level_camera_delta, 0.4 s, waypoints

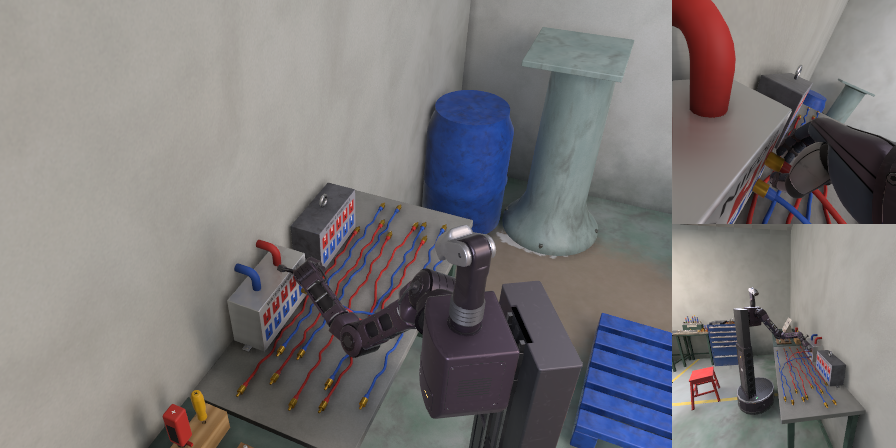R -135 1390 1492, -26 92 29, 39 -18 90, 20, tips 11 26 104, 19 60 106, 3 57 106, -9 36 47, -19 35 43. Base. Camera 1508, -2 62 78, 100 3 0

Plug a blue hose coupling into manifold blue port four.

R506482462498474498506t501494501i501499500m502502499r500499506l501498504 B499500499
